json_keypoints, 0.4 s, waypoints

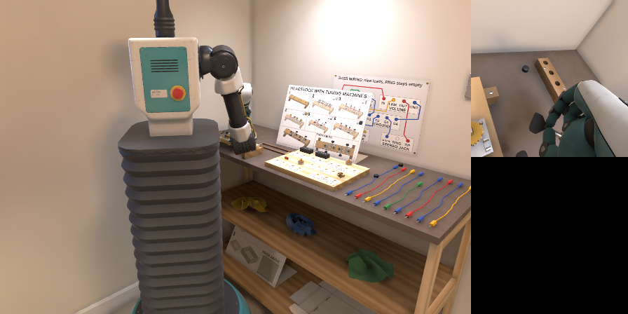R 482 -278 90, 4 17 -99, 97 -23 0, 0, tips 17 37 107, 20 53 108, 6 45 63, -10 43 56, -22 42 51. Base. Camera -1119 -124 510, 93 -8 -35, -9 -100 -2
{"arm": {"points": [477.9, -297.4, 208.1, 472.7, -275.3, 89.8, 492.2, -279.9, 89.8], "thumb": [16.7, 37.4, 106.7], "index": [19.5, 52.8, 108.4], "middle": [6.0, 44.7, 63.3], "ring": [-9.8, 43.2, 56.1], "little": [-21.6, 41.5, 50.7]}, "base": [0.0, 0.0, 0.000]}

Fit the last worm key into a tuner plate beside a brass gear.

{"arm": {"points": [475.0, -267.8, 217.2, 459.2, -244.5, 100.1, 478.7, -239.9, 100.1], "thumb": [18.9, 46.7, 102.0], "index": [20.9, 43.4, 102.2], "middle": [6.0, 44.7, 63.2], "ring": [-9.9, 43.3, 56.0], "little": [-21.2, 41.5, 50.6]}}
